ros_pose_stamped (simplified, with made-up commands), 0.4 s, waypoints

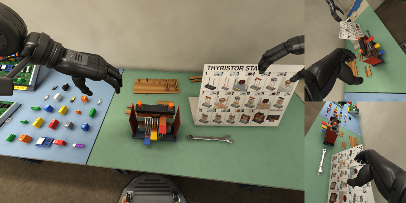R 407 -401 319, 0 0 -100, 50 87 0, 70, tips 15 4 124, 21 89 125, 4 89 126, -12 89 122, -27 91 108. L 357 150 293, 19 -1 -98, -16 99 -4, 70, tips 15 -4 124, 21 -89 125, 4 -89 125, -13 -90 121, -27 -91 109. Base. Head 0 48. Camera 103 -1 563, 62 0 -79, 0 -100 0
right_pose: {position: {x: 0.4070, y: -0.4006, z: 0.3185}, orientation: {x: 0.257, y: 0.966, z: 0.001, w: 0.001}}
right_gripper: {position: 0.0698}
right_thumb: {thumb_x: 0.0150, thumb_y: 0.0043, thumb_z: 0.1243}
right_index: {index_x: 0.0210, index_y: 0.0891, index_z: 0.1254}
right_middle: {middle_x: 0.0040, middle_y: 0.0891, middle_z: 0.1256}
right_ring: {ring_x: -0.0124, ring_y: 0.0895, ring_z: 0.1217}
right_little: {little_x: -0.0275, little_y: 0.0913, little_z: 0.1085}
left_pose: {position: {x: 0.3567, y: 0.1497, z: 0.2933}, orientation: {x: -0.082, y: 0.992, z: -0.012, w: 0.095}}
left_gripper: {position: 0.0698}
left_thumb: {thumb_x: 0.0145, thumb_y: -0.0042, thumb_z: 0.1244}
left_index: {index_x: 0.0211, index_y: -0.0889, index_z: 0.1253}
left_middle: {middle_x: 0.0038, middle_y: -0.0891, middle_z: 0.1254}
left_ring: {ring_x: -0.0127, ring_y: -0.0900, ring_z: 0.1215}
left_little: {little_x: -0.0270, little_y: -0.0908, little_z: 0.1086}
base: {forward: 0.0000, left: 0.0000, turn_left: 0.000}
head: {pan: 0.000, tilt: 0.837}

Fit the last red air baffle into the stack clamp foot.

right_pose: {position: {x: 0.4074, y: -0.4011, z: 0.3183}, orientation: {x: 0.258, y: 0.966, z: 0.001, w: -0.001}}
right_gripper: {position: 0.0696}
right_thumb: {thumb_x: 0.0150, thumb_y: 0.0044, thumb_z: 0.1244}
right_index: {index_x: 0.0209, index_y: 0.0895, index_z: 0.1253}
right_middle: {middle_x: 0.0041, middle_y: 0.0889, middle_z: 0.1256}
right_ring: {ring_x: -0.0124, ring_y: 0.0897, ring_z: 0.1217}
right_little: {little_x: -0.0274, little_y: 0.0914, little_z: 0.1084}
left_pose: {position: {x: 0.3776, y: 0.2574, z: 0.3040}, orientation: {x: -0.158, y: 0.986, z: -0.005, w: 0.055}}
left_gripper: {position: 0.0700}
left_thumb: {thumb_x: 0.0146, thumb_y: -0.0042, thumb_z: 0.1244}
left_index: {index_x: 0.0211, index_y: -0.0891, index_z: 0.1253}
left_middle: {middle_x: 0.0039, middle_y: -0.0894, middle_z: 0.1248}
left_ring: {ring_x: -0.0128, ring_y: -0.0902, ring_z: 0.1215}
left_little: {little_x: -0.0271, little_y: -0.0917, little_z: 0.1082}
base: {forward: -0.0005, left: -0.0001, turn_left: 0.000}
head: {pan: 0.002, tilt: 0.837}
